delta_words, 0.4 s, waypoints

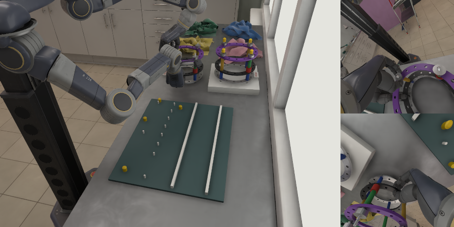R 28 588 1034, 19 31 93, -6 95 -30, 0, tips 15 39 123, 23 54 125, 6 53 126, -10 43 56, -22 42 51. L -22 502 1074, 0 100 0, 99 0 16, 19, tips 15 -29 124, 24 -62 126, 6 -64 126, -10 -42 59, -21 -41 53. Base. Camera 641, -3 62 79, 100 4 0

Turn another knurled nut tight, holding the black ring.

R left 1 away 1 tipaway 0t501525489i499491497m498475482r500499500l500500500 L right 0 tipaway 0 close 15t498493498i500504499m500504498r500500500l500500500 B500500500
